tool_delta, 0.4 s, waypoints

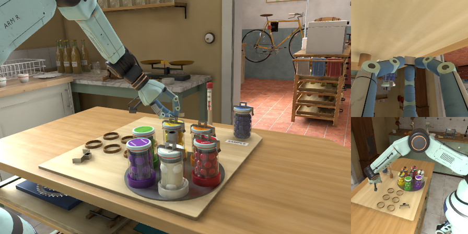R -15 295 971, 67 74 4, 33 -34 88, 11, tips 0 -17 146, 13 11 146, -5 3 141. Base. Camera 366, -1 30 95, 100 4 0

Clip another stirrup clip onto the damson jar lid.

R507495484520522514489t500509496i493487494m501500500 B500500500
